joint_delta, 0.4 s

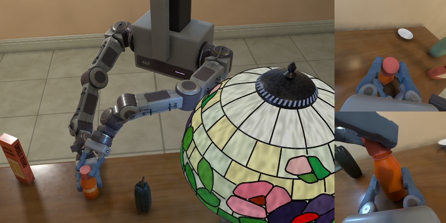R joints 81 -2 39 29 -33 4 127, 650 27 47, 74 67 -6, 67 -74 0, 45. L joints 92 3 94 52 42 43 117, 649 29 122, 89 0 -46, 0 -100 0, 33. Torso joints 306. Base. Camera 1141 577 983, -66 -35 -67, -46 89 -1

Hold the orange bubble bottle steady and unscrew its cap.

R501500499500503497501491 L499466509457516534514512 B500500500
